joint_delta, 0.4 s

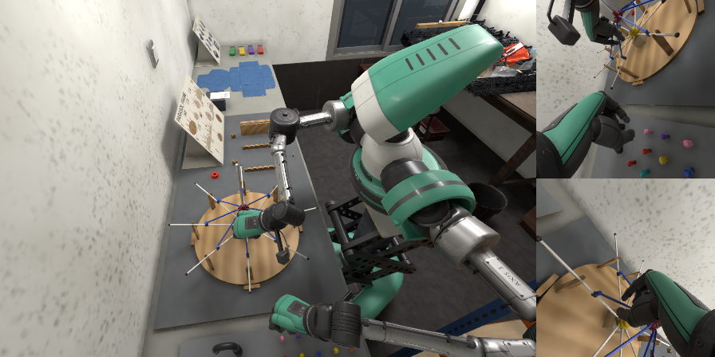R joints 107 -6 -95 82 52 -103 83, 519 105 139, 6 -34 -94, 99 -7 9, 5, tips 15 33 125, 16 62 126, 6 43 72, -10 41 65, -22 40 58. L joints 67 106 -61 126 103 -41 -38, 441 358 118, 20 17 -97, -64 77 0, 5, tips 15 -32 125, 15 -61 126, 7 -44 74, -10 -40 66, -21 -39 60. Torso joints 173. Base. Camera 494 516 826, -8 -68 -73, -99 14 -2

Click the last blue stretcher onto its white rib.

R509504514509506494492502t500500500i499501500m500500502r500500502l501499501 L500500500500500500500501t500500500i500500500m500500499r500500500l500500500 B500500500
